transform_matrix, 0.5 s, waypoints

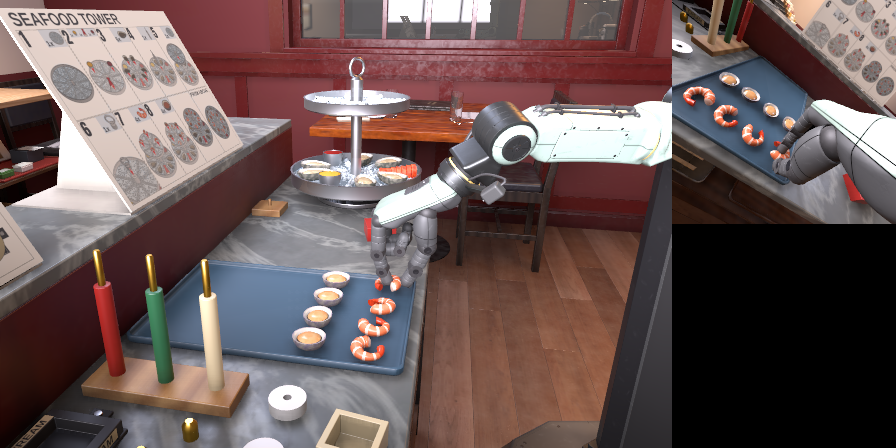R 506 -163 32, 5 -4 -100, 74 -67 6, 1, tips 19 41 148, 22 70 151, 8 53 83, -13 50 74. Base. Camera 959 430 404, -47 -81 -36, -86 50 0
matrix: 0.667 0.743 0.047 0.506 0.745 -0.666 -0.039 -0.163 0.002 0.061 -0.998 0.032; gripper: 0.001; thumb: 0.019 0.041 0.148; index: 0.022 0.070 0.151; middle: 0.008 0.053 0.083; ring: -0.013 0.050 0.074
base: 0.000 0.000 0.000

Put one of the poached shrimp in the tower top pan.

matrix: 0.808 0.589 0.038 0.460 0.590 -0.806 -0.050 -0.276 0.001 0.063 -0.998 0.165; thumb: 0.020 0.045 0.147; index: 0.022 0.066 0.150
